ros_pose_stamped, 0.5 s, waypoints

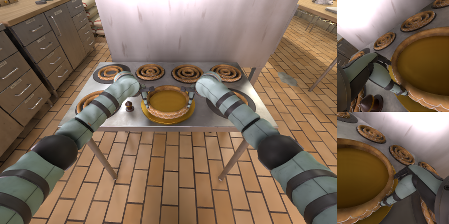R 742 -97 39, 4 25 -97, 99 -13 1, 46, tips 9 0 105, 11 79 107, 5 37 53. L 742 103 40, 4 -25 -97, -99 -12 -1, 53, tips 13 5 104, 12 -83 105, 5 -37 62. Base. Head 0 33. Camera 206 0 516, 69 0 -72, 0 -100 0
right_pose: {position: {x: 0.7415, y: -0.0972, z: 0.0395}, orientation: {x: -0.745, y: -0.654, z: -0.101, w: 0.082}}
right_gripper: {position: 0.0459}
right_thumb: {thumb_x: 0.0094, thumb_y: -0.0005, thumb_z: 0.1051}
right_index: {index_x: 0.0112, index_y: 0.0785, index_z: 0.1066}
right_middle: {middle_x: 0.0053, middle_y: 0.0374, middle_z: 0.0530}
left_pose: {position: {x: 0.7415, y: 0.1026, z: 0.0398}, orientation: {x: 0.743, y: -0.657, z: 0.100, w: 0.082}}
left_gripper: {position: 0.0526}
left_thumb: {thumb_x: 0.0125, thumb_y: 0.0052, thumb_z: 0.1044}
left_index: {index_x: 0.0125, index_y: -0.0834, index_z: 0.1055}
left_middle: {middle_x: 0.0053, middle_y: -0.0368, middle_z: 0.0625}
base: {forward: 0.0000, left: 0.0000, turn_left: 0.000}
head: {pan: 0.000, tilt: 0.573}

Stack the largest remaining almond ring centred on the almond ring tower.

right_pose: {position: {x: 0.7412, y: -0.1045, z: 0.0394}, orientation: {x: -0.744, y: -0.655, z: -0.102, w: 0.084}}
right_gripper: {position: 0.0425}
right_thumb: {thumb_x: 0.0124, thumb_y: 0.0005, thumb_z: 0.1056}
right_index: {index_x: 0.0122, index_y: 0.0790, index_z: 0.1066}
right_middle: {middle_x: 0.0053, middle_y: 0.0369, middle_z: 0.0550}
left_pose: {position: {x: 0.7415, y: 0.1096, z: 0.0396}, orientation: {x: 0.742, y: -0.657, z: 0.101, w: 0.083}}
left_gripper: {position: 0.0567}
left_thumb: {thumb_x: 0.0176, thumb_y: 0.0087, thumb_z: 0.1040}
left_index: {index_x: 0.0144, index_y: -0.0868, index_z: 0.1050}
left_middle: {middle_x: 0.0054, middle_y: -0.0368, middle_z: 0.0626}
base: {forward: 0.0001, left: 0.0000, turn_left: 0.000}
